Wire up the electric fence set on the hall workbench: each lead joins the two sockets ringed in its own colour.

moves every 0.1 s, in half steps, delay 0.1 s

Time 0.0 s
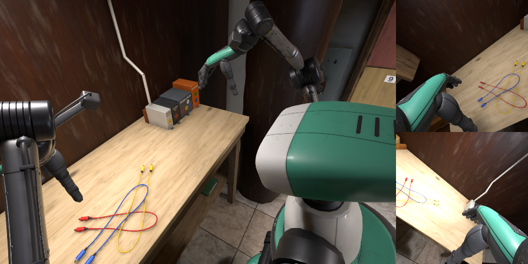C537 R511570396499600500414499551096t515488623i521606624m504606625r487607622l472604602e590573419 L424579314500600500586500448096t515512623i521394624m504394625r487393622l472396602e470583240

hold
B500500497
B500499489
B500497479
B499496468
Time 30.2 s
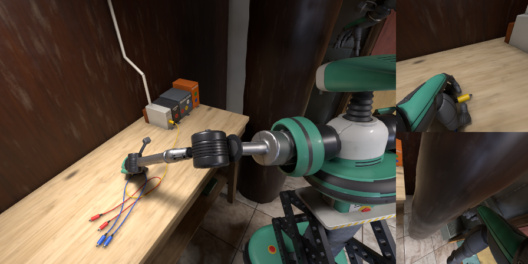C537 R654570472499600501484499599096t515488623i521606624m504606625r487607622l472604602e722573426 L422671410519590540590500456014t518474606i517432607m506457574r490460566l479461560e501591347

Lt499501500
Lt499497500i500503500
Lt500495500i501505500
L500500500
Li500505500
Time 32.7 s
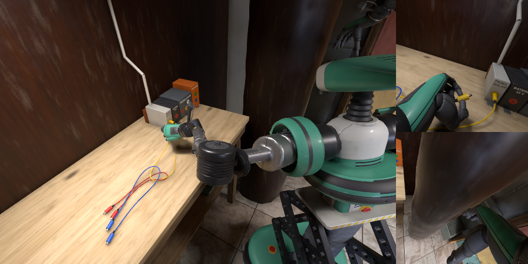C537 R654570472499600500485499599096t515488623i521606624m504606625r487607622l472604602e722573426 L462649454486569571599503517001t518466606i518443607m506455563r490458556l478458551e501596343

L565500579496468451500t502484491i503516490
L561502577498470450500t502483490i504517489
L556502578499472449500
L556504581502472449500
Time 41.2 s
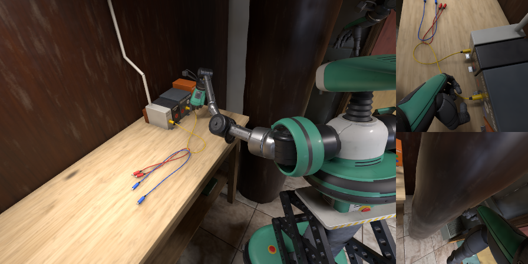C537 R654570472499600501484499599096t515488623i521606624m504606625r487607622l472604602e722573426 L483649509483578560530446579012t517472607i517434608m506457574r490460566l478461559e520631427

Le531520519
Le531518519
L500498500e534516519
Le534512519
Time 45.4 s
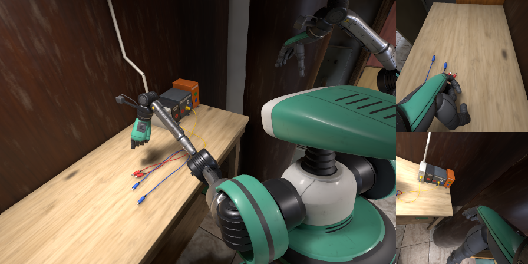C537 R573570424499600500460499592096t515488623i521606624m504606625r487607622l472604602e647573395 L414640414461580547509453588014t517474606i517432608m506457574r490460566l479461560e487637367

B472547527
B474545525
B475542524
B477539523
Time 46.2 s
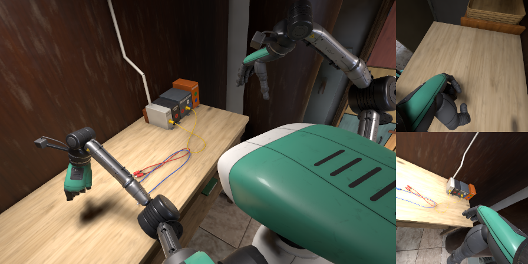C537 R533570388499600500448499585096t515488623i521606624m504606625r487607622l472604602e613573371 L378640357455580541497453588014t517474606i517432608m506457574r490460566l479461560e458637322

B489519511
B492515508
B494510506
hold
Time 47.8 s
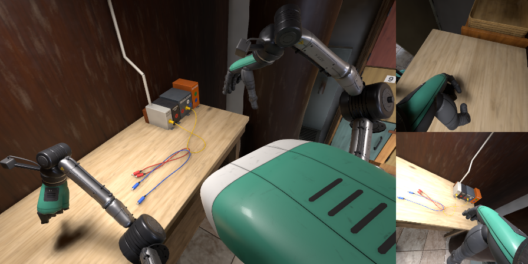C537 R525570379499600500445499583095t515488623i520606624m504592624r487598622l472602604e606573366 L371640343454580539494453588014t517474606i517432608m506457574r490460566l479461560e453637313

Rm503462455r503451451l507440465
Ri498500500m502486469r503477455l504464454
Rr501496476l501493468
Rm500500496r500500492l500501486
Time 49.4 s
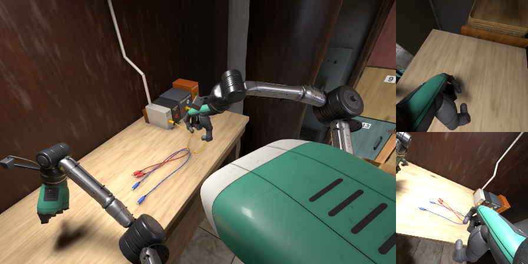C537 R490603375488599488432500574022t516520607i517570608m506544574r490540566l479539560e593581376 L371640343454580539494453588014t517474606i517432608m506457574r490460566l479461560e453637313

R411586490487484513500t500496500i500499500m500500499e450530521
R411586490487484513500t500499500m500499500
R413586489487486513500t500502500i500498500m500500501
R414588490487486513500t501512497i502489496m500500498r500501498l500500498
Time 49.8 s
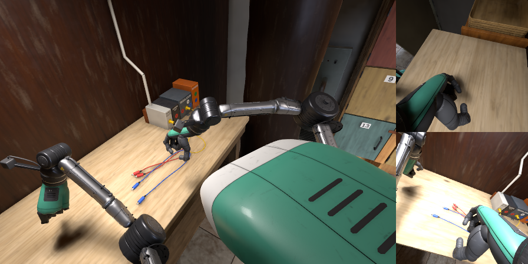C537 R468624372481595476423501564018t517522606i517568608m506543574r490540566l479539559e578590381 L371640343454580539494453588014t517474606i517432608m506457574r490460566l479461560e453637313

R416590492489486512500t500502500i500501500m500501500r500501500l500500501
R416592492490490510500t500500501i499504501m500500501l500500501
R420594491491492508500i499506502r500500501
R427594493494494505500e432548493
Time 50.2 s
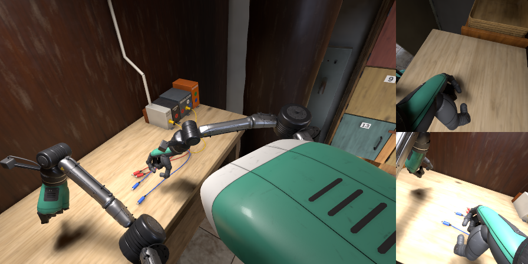C537 R451641370477592467418501557013t517527606i517566607m506544574r490541566l479539560e567599383 L371640343454580539494453588014t517474606i517432608m506457574r490460566l479461560e453637313

R434592492e436542488
R449578495500500503500e449536488
R467560498
R484534500
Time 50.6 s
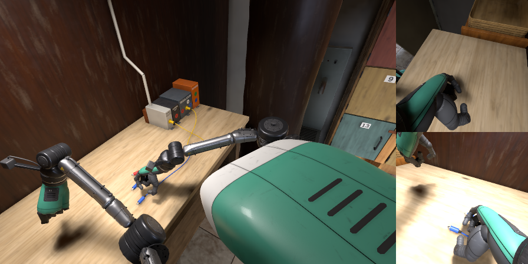C537 R436662368477590462416501554014t517526607i517568608m506543575r490540566l479539560e552610380 L371640343454580539494453588014t517474606i517432608m506457574r490460566l479461560e453637313

hold
hold
hold
R489504496
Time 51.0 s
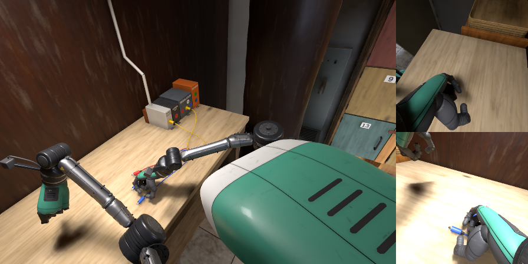C537 R435665368476590463416500555014t517526607i517568608m506543575r490540566l479539560e551611380 L371640343454580539494453588014t517474606i517432608m506457574r490460566l479461560e453637313

R478510489503500500500
R483520488
R491528495
R497530497
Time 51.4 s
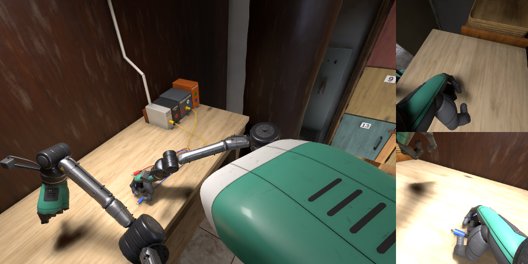C537 R432668366476590464416500555014t517526607i517568608m506543575r490540566l479539560e547613378 L371640343454580539494453588014t517474606i517432608m506457574r490460566l479461560e453637313

R499524498
R500522500
Rt499499501
hold
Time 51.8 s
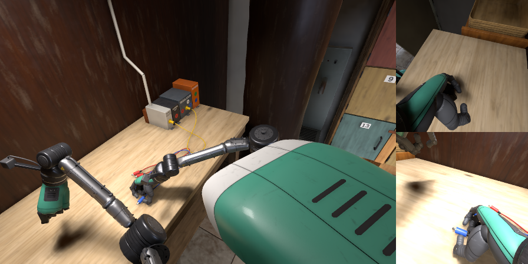C537 R431670366475590464416499554014t518527605i518568607m506543575r490540566l479539560e547614378 L371639342454579539494453588014t517474606i517432608m506457574r490460566l479461560e453637313

hold
R502520499t498498503i499500502
R502518499
R502510499i499501502
R502504499t499502502i500497501
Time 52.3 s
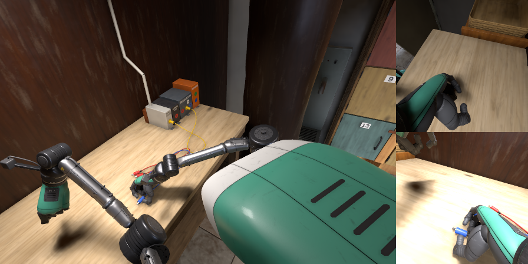C537 R431670366475590464416499555014t518527605i517567607m506543575r490540566l479539560e547614378 L371640342454580539494453588014t517474606i517432608m506457574r490460566l479461560e453637313

R500504500t500504501i501495501
hold
Rt500504500i501495500
Ri500495500
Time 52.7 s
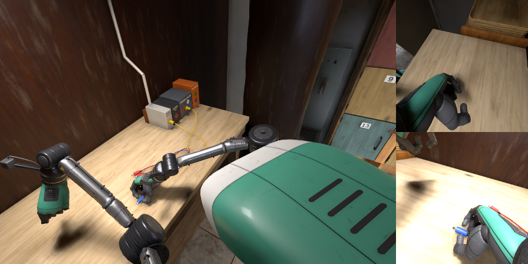C537 R431669366476590464416499555009t518530607i518563608m506543575r490540566l479539560e547614378 L371640343454580539494453588014t517474606i517432608m506457574r490460566l479461560e453637313

Rt499502500i500495500
R502504499t499503500i500495500
Rt499503500i500495500
Rt500503498i501496498m500500499
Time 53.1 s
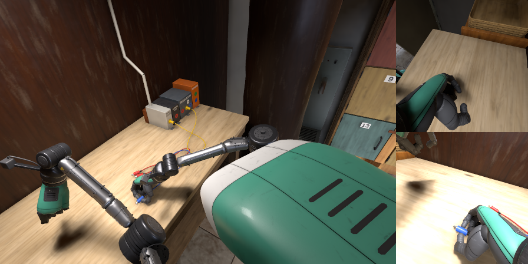C537 R431669366476590464416499555004t518532607i518558608m506543575r490540566l479539560e547614378 L371640343454580539494453588014t517474606i517432608m506457574r490460566l479461560e453637313

Rt501510495i502490494m500500497r500500497l500500498
Rt502516491i504485490l501500497
Rt501516491i503485490m500500497r500500497
Rt502517491i504483490m500500497r500500497l501501497
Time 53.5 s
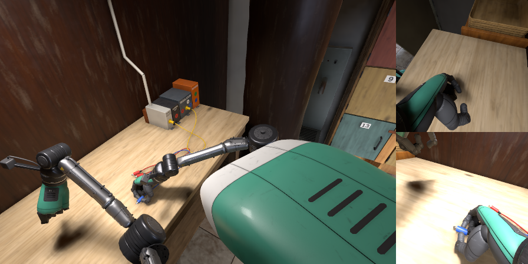C537 R431670366476590464416499555001t518534605i519557607m506543572r490540563l479539557e547614378 L371640343454580539494453588014t517474606i517432608m506457574r490460566l479461560e453637313

Rm500500497
Rm500500497r500500497l500500498
Rt502517491m500500497r500500497l500500498
hold
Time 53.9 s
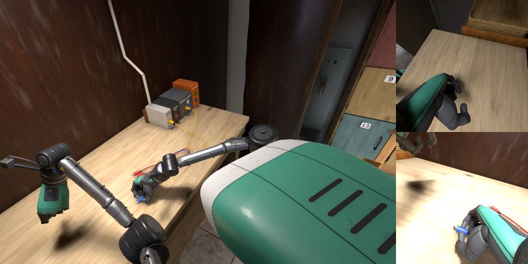C537 R431670366476590464416499555001t518534606i519557607m507544568r491540560l479540555e547614378 L371640343454580539494453588014t517474606i517432608m506457574r490460566l479461560e453637313

Rm500500497r500501497l500501498
hold
hold
R500498500m500501498r499501499l500501499
R500482500
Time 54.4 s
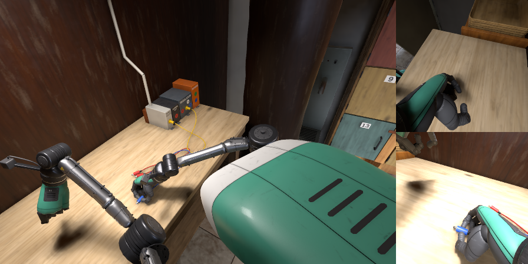C537 R431670366476590464416499555001t518534606i519556608m507544564r490541557l479541552e547614378 L371640343454580539494453588014t517474606i517432608m506457574r490460566l479461560e453637313

R503458500r499501499l500501499
R508422504t502512494i503487493m500501499r500501499
R512402505t501507496i502491495m500501499r500501499l500501499
R518408506r500501499l500500499
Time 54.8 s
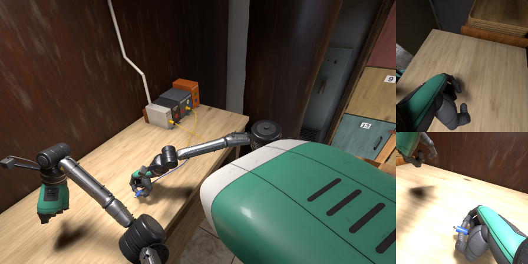C537 R433655366476590464416499555002t518534606i518557608m507545562r490543556l478542551e550607379 L371640343454580539494453588014t517474606i517432608m506457574r490460566l479461560e453637313

R518434506t501507497i502492495
R510468502
R501490502i501491495
R500500500
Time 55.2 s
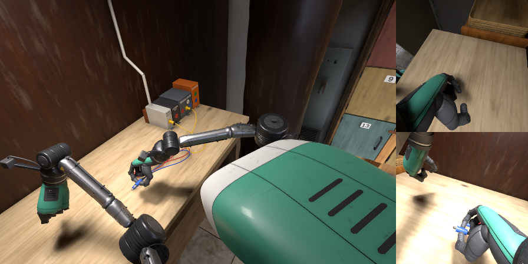C537 R435646367476590464416500555002t518534606i519557608m507546562r490543555l478542550e552604379 L371640343454580539494453588014t517474606i517432608m506457574r490460566l479461560e453637313

hold
hold
B501499501
B504496503
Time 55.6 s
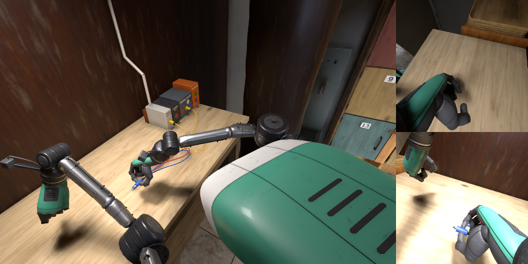C537 R435646367476590464416500554002t518534607i518557608m507546562r490543555l478542550e552604380 L371640342454580539494453588014t517474606i517432608m506457574r490460566l479461560e453637313

B509490506
B515484509
B520479513
B524475516
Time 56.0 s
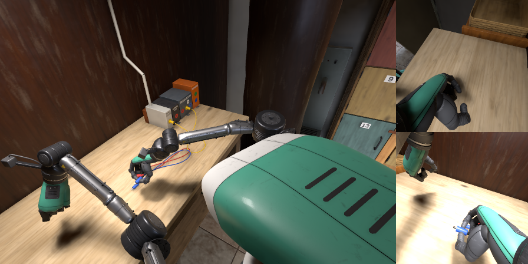C537 R434646371477590464415499553002t518534607i518557608m507546562r490543555l478542550e552604385 L371640345453579538492453588014t517474606i517432608m506457574r490460566l479461560e453637317

B528471518
B531469520
B532467522
B533465522
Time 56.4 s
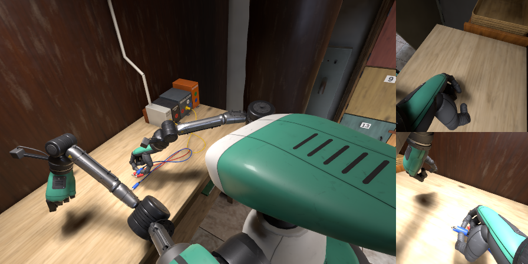C537 R432646384479590462412500547002t518534607i518557608m507546562r490543555l478542550e548604407 L370640354450580535486453587014t517474606i517432608m506457574r490460566l479461560e454637332

B534464522
B534465522
B532467521
B530470519
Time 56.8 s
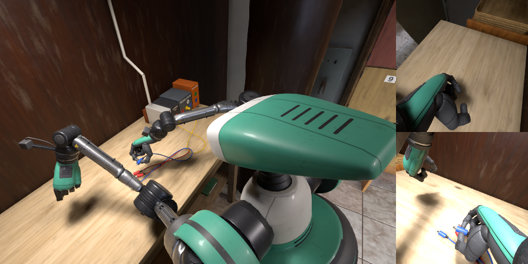C537 R429646398482590460409500541002t518534607i518557608m507546562r490543555l478542550e543604428 L369640363448580531480453586014t517474606i517432608m506457574r490460566l479461560e455637346

B526473517
B522477515
B517481512
B513487508
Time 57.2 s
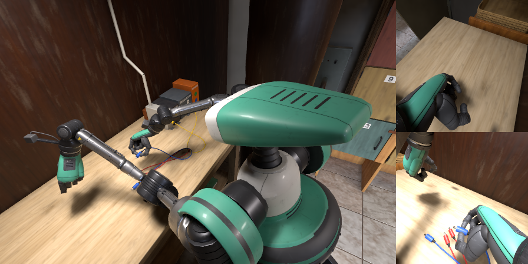C537 R426646406484590460407500537002t518534607i518557608m507546562r490543555l478542550e538604441 L368640369447580529476453585014t517474606i517432608m506457574r490460566l479461560e454637356

B507492505
hold
hold
hold
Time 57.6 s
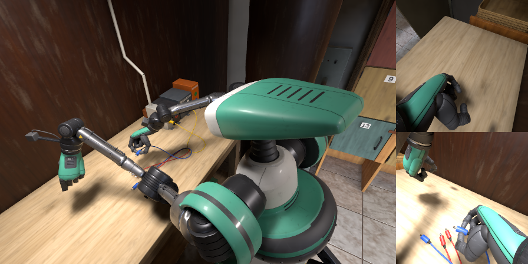C537 R425646408484590460407500536002t518534607i518557608m507546562r490543555l478542550e537604444 L368640370447580529476453585014t517474606i517432608m506457574r490460566l479461560e454637358

hold
hold
hold
hold
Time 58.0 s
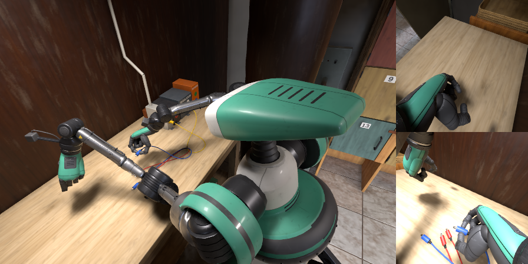C537 R425646408484590460407500536002t518534607i518557608m507546562r490543555l478542550e537604444 L367640370447580529476453585014t517474606i517432608m506457574r490460566l479461560e454637358

hold
R512498518
R526500538500504500500
R544500560501510502500
